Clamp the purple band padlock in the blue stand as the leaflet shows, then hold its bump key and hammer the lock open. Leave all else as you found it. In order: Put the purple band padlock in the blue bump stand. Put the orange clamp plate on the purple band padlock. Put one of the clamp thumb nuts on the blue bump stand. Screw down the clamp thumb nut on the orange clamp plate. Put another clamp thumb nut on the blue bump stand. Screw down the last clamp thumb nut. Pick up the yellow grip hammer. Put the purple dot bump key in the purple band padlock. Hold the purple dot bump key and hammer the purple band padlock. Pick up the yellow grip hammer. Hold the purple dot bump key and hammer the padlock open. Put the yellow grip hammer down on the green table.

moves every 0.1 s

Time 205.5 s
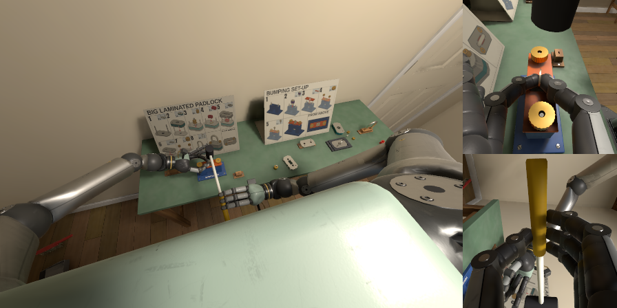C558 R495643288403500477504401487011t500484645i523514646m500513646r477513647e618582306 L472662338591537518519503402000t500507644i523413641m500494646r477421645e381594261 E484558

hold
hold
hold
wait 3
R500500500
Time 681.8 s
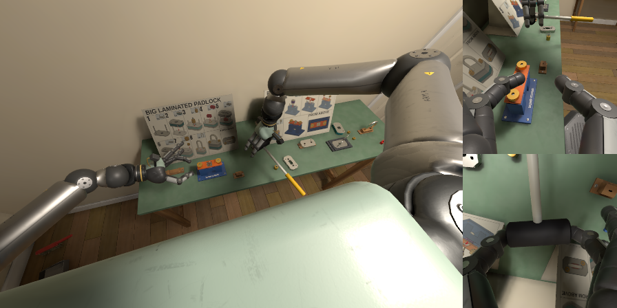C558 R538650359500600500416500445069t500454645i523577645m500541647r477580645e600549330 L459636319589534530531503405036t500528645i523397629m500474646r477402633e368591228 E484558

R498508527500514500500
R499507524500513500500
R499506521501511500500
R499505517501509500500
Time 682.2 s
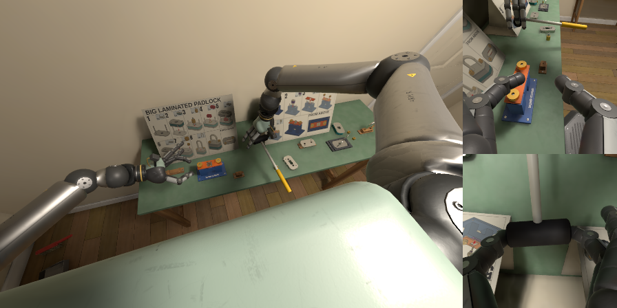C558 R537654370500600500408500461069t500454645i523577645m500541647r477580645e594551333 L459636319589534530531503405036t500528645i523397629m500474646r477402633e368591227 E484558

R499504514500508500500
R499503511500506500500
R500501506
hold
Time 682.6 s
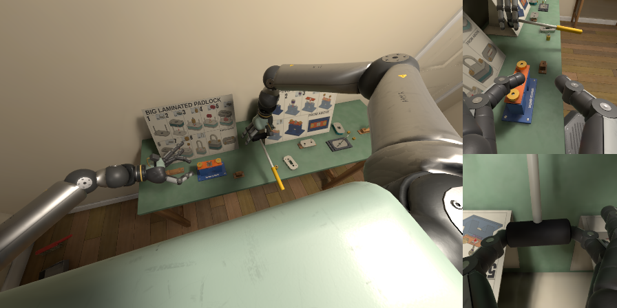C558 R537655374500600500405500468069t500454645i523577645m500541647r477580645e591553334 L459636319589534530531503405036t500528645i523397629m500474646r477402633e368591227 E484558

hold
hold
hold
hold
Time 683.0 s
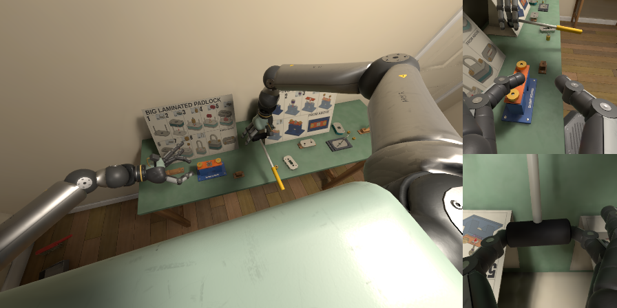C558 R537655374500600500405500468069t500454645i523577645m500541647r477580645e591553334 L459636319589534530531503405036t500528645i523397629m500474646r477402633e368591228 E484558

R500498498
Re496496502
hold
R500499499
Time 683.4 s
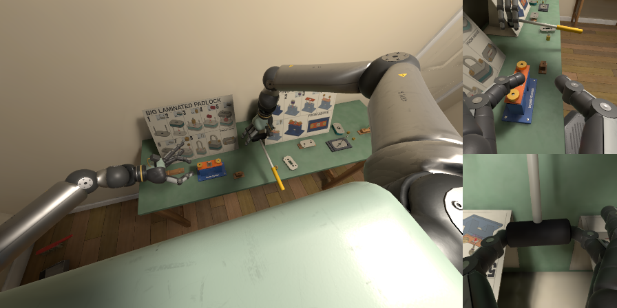C558 R537656374500600500405500468069t500454645i523577645m500541647r477580645e591552335 L459637319589534530531503405036t500528645i523397629m500474646r477402633e368591228 E484558

R500500499499501500500
R500500499
R500507498500500500500
R499516497
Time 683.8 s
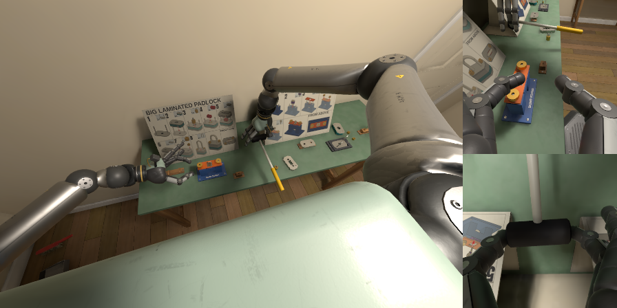C558 R536658374500600500405500468069t500454645i523577645m500541647r477580645e591553335 L459637319589534530531503405036t500528645i523397629m500474646r477402633e368591228 E484558

R497522497
R497525498
R497525498
R498523497
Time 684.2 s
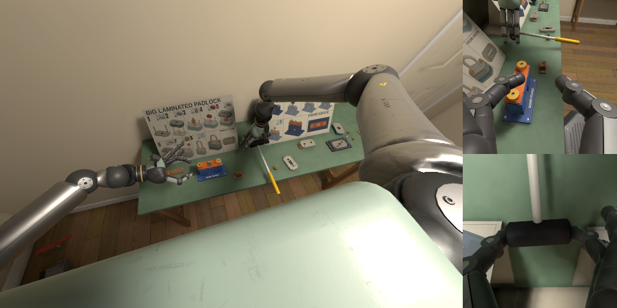C558 R535669373500600500405500468069t500454645i523577645m500541647r477580645e587559335 L459637319589534530531503405036t500528645i523397629m500474646r477402633e368591227 E484558

R498520498
R499518498
R500515498
R501512499
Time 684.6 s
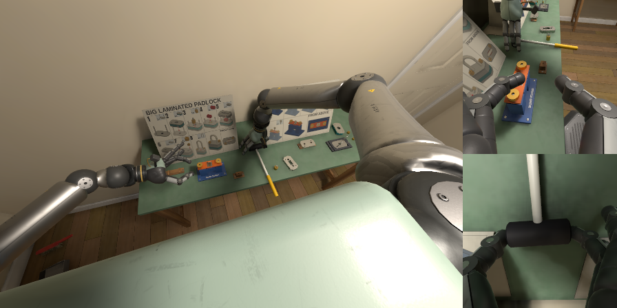C558 R535677373500600500405500468069t500454645i523577645m500541647r477580645e585564336 L459637319589534530531503405036t500528645i523397629m500474646r477402633e368591228 E484558

R500509499
R500506499
R500503499
hold
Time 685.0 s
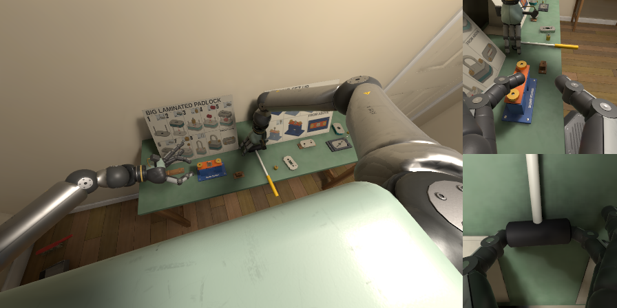C558 R534680373500600500405500468069t500454645i523577645m500541647r477580645e584566336 L459637319589534530531503405036t500528645i523397629m500474646r477402633e368591227 E484558

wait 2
Rt500514499m500480497
Rt500499500m500499500
Rm500501500
hold
Rt500499500m500501500
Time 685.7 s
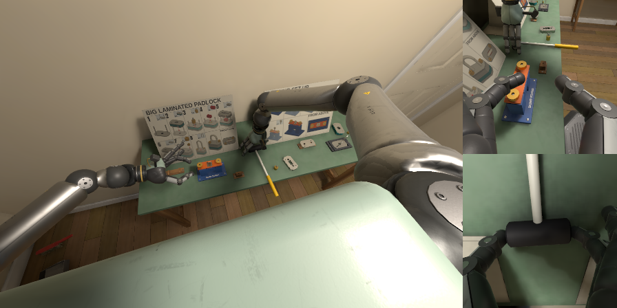C558 R534680373500600500405500468073t500452645i523577645m500544647r477580645e584566336 L459637319589534530531503405036t500528645i523397629m500474646r477402633e368591228 E484558

Ri500502499r500501499
Rt500498500m500501500
hold
R500495499r500501500
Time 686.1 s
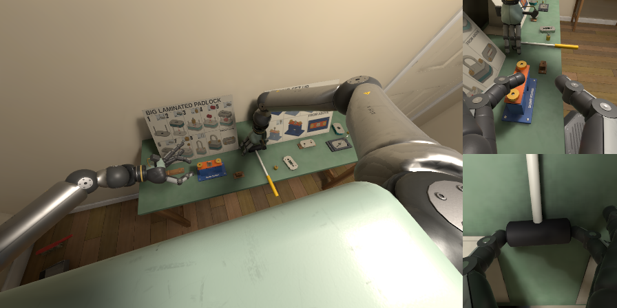C558 R534680373500600500405500468076t500451645i523579644m500545647r477580644e584566336 L459637319589534530531503405036t500528645i523397629m500474646r477402633e368591228 E484558

R500488499t500492500i500524485m500506500r500522485
R501481499t500494500
R501475499t500495500e504485502
R501479498t500497500
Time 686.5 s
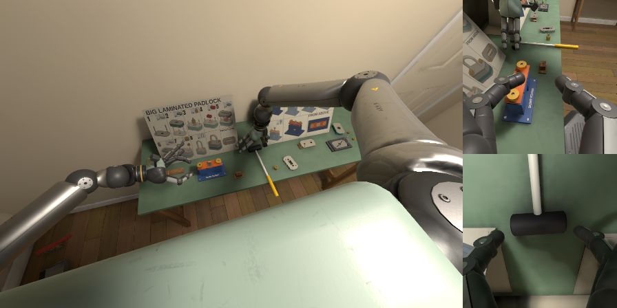C558 R534672373500600500405500468087t500445645i523601631m500550647r477600631e586561336 L459637319589534530531503405036t500528645i523397629m500474646r477402633e368591228 E484558

R500488499 L500499499
R500497499t500503499
Rt500503500m500497500
Rt500506500i500498502m500491500r500498502
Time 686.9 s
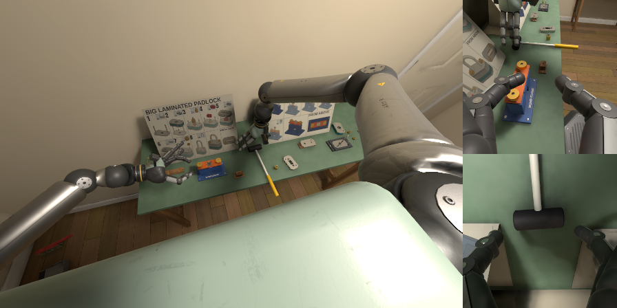C558 R534669373500600500405500468086t500445645i523602629m500550647r477602629e587559336 L459636319589534530531503405036t500528645i523397629m500474646r477402633e368591228 E484558

R500493499t500502500i500500499m500501500r500501500
R500483499
R498475496500494500500i500502498
R495471491500485500500i500502498
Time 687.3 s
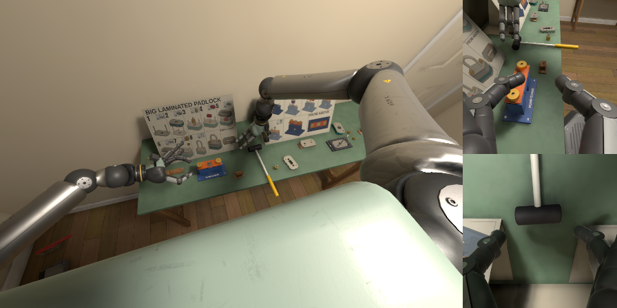C558 R534663372500600500406500465084t500447645i523599632m500550647r477603629e588556335 L459636319589534530531503405036t500528645i523397629m500474646r477402633e368591227 E484558

R491474486500475500500
R486480481500465500500
R484484478500459500500e493486504
R483485478500458500500i500503498e492484505
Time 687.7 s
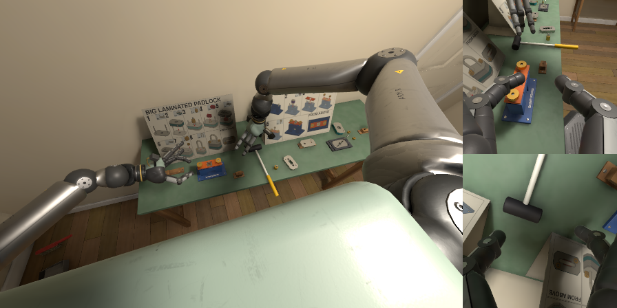C558 R528654365500600500434500425085t500447645i523598633m500550647r477603629e588550336 L459636319589534530531503405036t500528645i523397629m500474646r477402633e368591228 E484558

R483485477500458500500e491484504
R484484476500457500500i500504496
R484484476500457500500
R484484476500456500500i500502498
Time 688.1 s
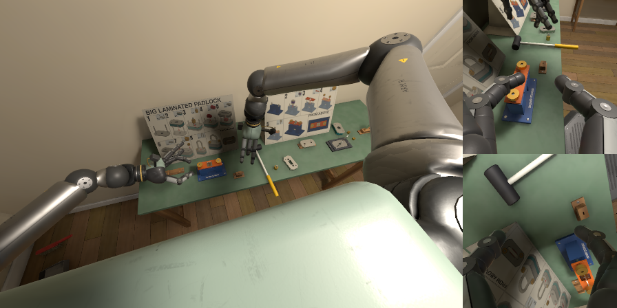C558 R521648355500600500493500400085t500448645i523602630m500550647r477603629e585544337 L459637319589534530531503405036t500528645i523397629m500474646r477402633e368591228 E484558

R484485477499457500500
R485485478499460500500
R487486479500463501500e488485501
R488488481500467501500e489486501
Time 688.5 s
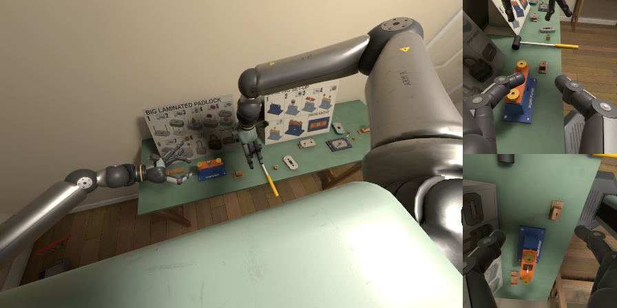C558 R514641346500600500553500415085t500448645i523603629m500550647r477603629e580537338 L459636319589534530531503405036t500528645i523397629m500474646r477402633e368591228 E484558

R490490484500472500500
R492491487500476500500
R494493489500481501500
R495494491500485501500
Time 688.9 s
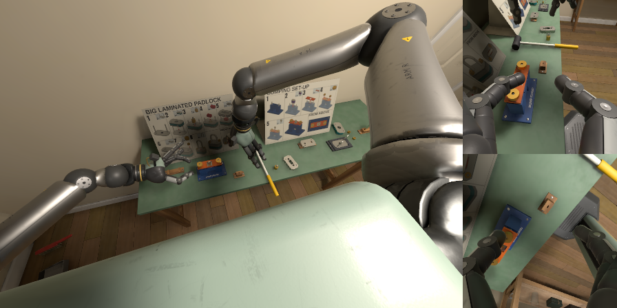C558 R510637340500600500580500440085t500448645i523603629m500550647r477603629e577534338 L459636319589534530531503405036t500528645i523397629m500474646r477402633e368591228 E484558

R497496494500490500500
R500498497
hold
hold
hold
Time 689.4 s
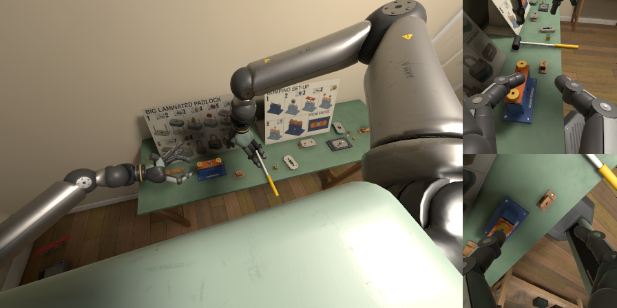C558 R510636339500600500585500447085t500448645i523603629m500550647r477603629e576533338 L459636319589534530531503405036t500528645i523397629m500474646r477402633e368591228 E484558

hold
Rt500499500i500499501m500501500r500498501
Rt500493501i500492506m500507501r500492506
Rt500488502i500482513m500511502r500483512
Rt500481500i500476515m500519500r500477514
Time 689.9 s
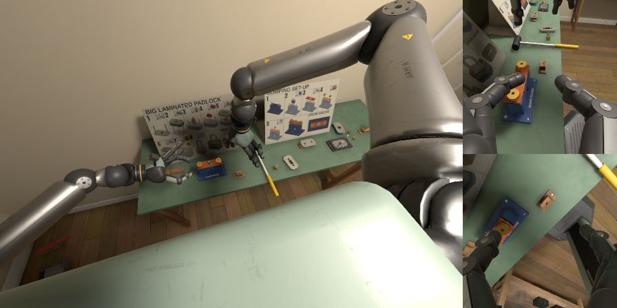C558 R510636339500600500585500447102t500439646i523591638m500560648r477591638e576533338 L459636319589534530531503405036t500528645i523397629m500474646r477402633e368591228 E484558

Rt500482499i500479512m500513500r500479512
Rt500488498m500510498
Rt500494499m500505499
hold
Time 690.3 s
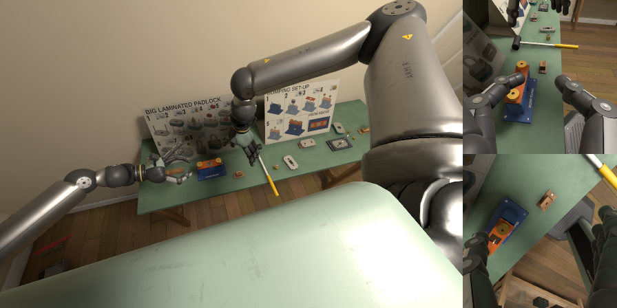C558 R510636339500600500585500447126t500425645i523575647m500573647r477574647e576533338 L459636319589534530531503405036t500528645i523397629m500474646r477402633e368591228 E484558

Ri500499500r500499500
Rt500504500i500496500m500496500r500496500
Rt500508500i500493500m500492500r500493500
Rt500510500i500491500m500490500r500491500
Rt500510500i500490500m500490500r500490500
Rt500508500i500490500m500490500r500490500
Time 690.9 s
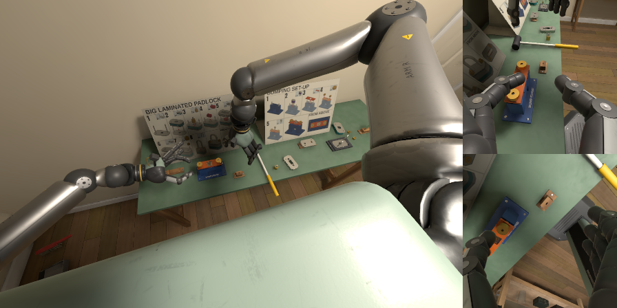C558 R510636339500600500585500447107t500436646i523562647m500561647r477562647e576533338 L459636319589534530531503405036t500528645i523397629m500474646r477402633e368591228 E484558

Rt500507499i500489499m500489499r500490499
Rt500506499i500489499m500489499r500490499
Rt500506499i500489500m500489500r500489500
Rt500507499i500490500m500489500r500489500
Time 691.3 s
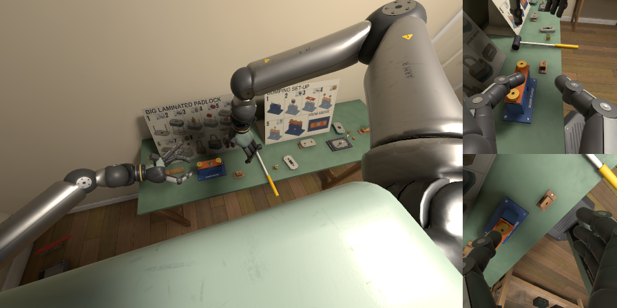C558 R510636339500600500585500447086t500443645i523549646m500548646r477549647e576533338 L459636319589534530531503405036t500528645i523397629m500474646r477402633e368591228 E484558

Rt500508499i500489500m500489500r500489500
Rt500509500i500489500m500488500r500489500
Rt500510500i500488500m500488500r500489500
Rt500510500i500488500m500488500r500488500
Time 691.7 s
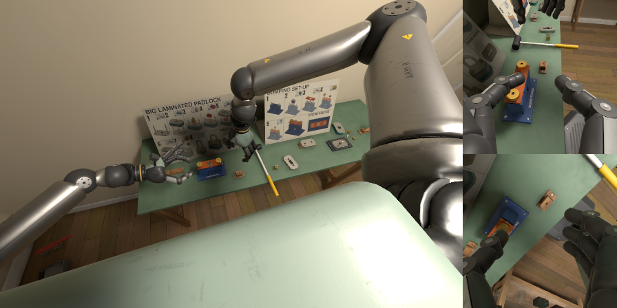C558 R510636339500600500585500447063t500453645i523535647m500534646r477536647e576533338 L459636319589534530531503405036t500528645i523397629m500474646r477402633e368591228 E484558

Rt500510500i500488500m500489500r500488500
Rt500510500i500495500m500495500r500495500
Rt500511500i500495500m500496500r500495500
Rt500511500i500497500r500496500
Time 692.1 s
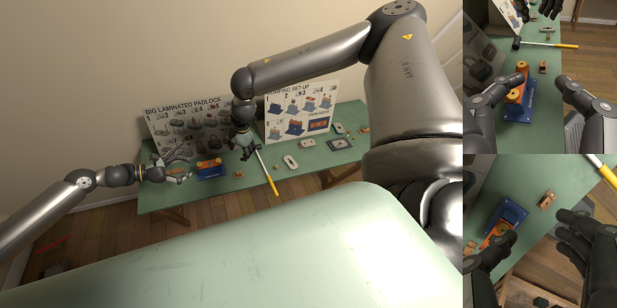C558 R510636339500600500585500447043t500464645i523527647m500526646r477527647e576533338 L459636319589534530531503405036t500528645i523397629m500474646r477402633e368591228 E484558

Ri500500501m500501500r500499500
Rt500505499i500496499m500496499r500496499
Rt500501500i500499500m500499500r500499500
Rt500503500
Rt500503500i500499500r500499500
Rt500510498i500494499m500496499r500495499
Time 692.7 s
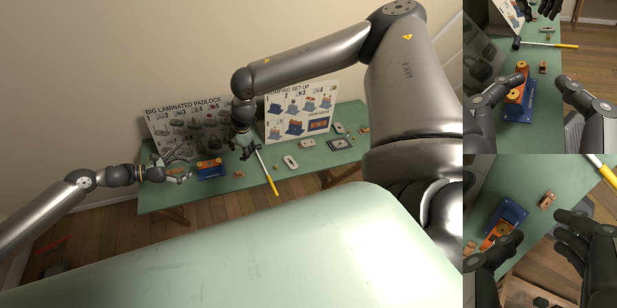C558 R510636339500600500585500447035t500471645i523525647m500524646r477524646e576533338 L459636319589534530531503405036t500528645i523397629m500474646r477402633e368591228 E484558

Rt500502500i500499500m500500501r500500501
Rt500502500i500499500m500499500r500499500
Rt500498501i500503500m500502500r500502500
Rm500501500
Ri500502500r500502500
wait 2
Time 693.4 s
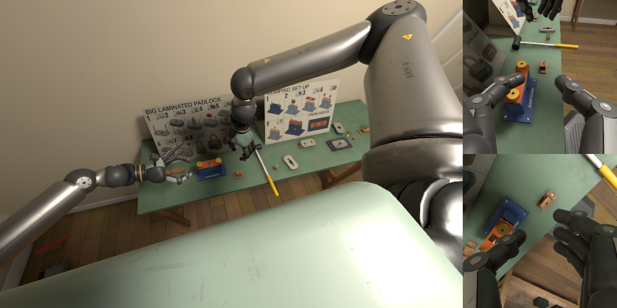C558 R510636339500600500585500447032t500474645i523524646m500524646r477524646e576533338 L459636319589534530531503405036t500528645i523397629m500474646r477402633e368591228 E484558

R491502500
R480506501
R470509502
R465511502
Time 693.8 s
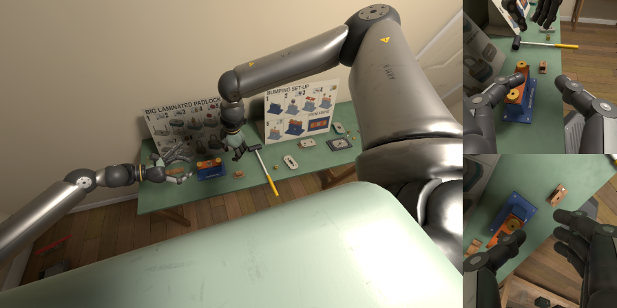C558 R499639340500600500585499447032t500474645i523524646m500524646r477524646e568535340 L459636319589534530531503405036t500528645i523397629m500474646r477402633e368591228 E484558

R464512502
R468512502
R477515501
R487518500e480510500
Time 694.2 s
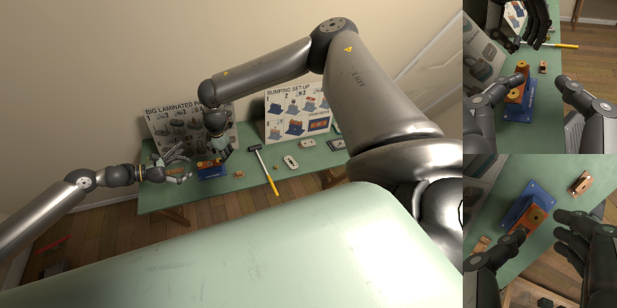C558 R487646341501600499585499447032t500474645i523524646m500524646r477524646e554540342 L459636319589534530531503405036t500528645i523397629m500474646r477402633e368591228 E484558

R495518500
R499514499
R501508499
hold
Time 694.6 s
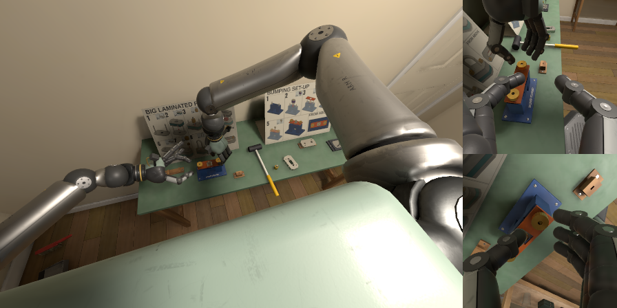C558 R486651341500600500585500447032t500474645i523524646m500524646r477524646e550543342 L459636319589534530531503405036t500528645i523397629m500474646r477402633e368591228 E484558

hold
hold
R502508499
R502517500
R502518500
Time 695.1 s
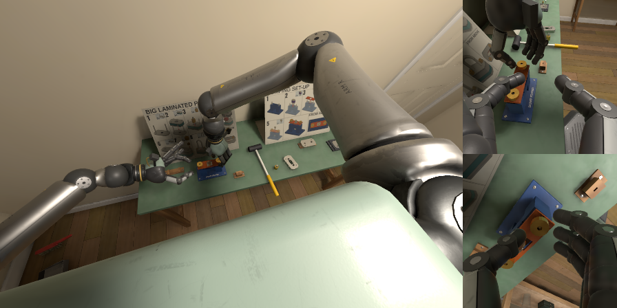C558 R486656341500600500585500447032t500474645i523524646m500524646r477524646e550545342 L459636319589534530531503405036t500528645i523397629m500474646r477402633e368591228 E484558

R501513500
R501507498
hold
R502499499
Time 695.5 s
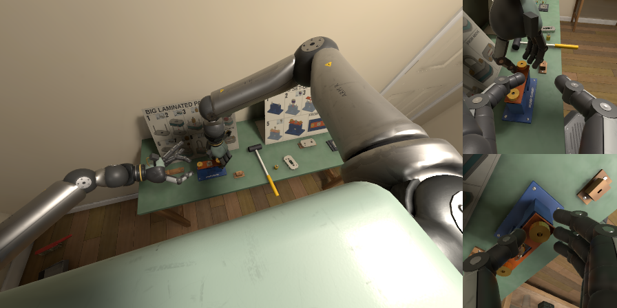C558 R486659341500600500585500447032t500474645i523524646m500524646r477524646e549548342 L459636319589534530531503405036t500528645i523397629m500474646r477402633e368591228 E484558

hold
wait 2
R501499500
hold
hold
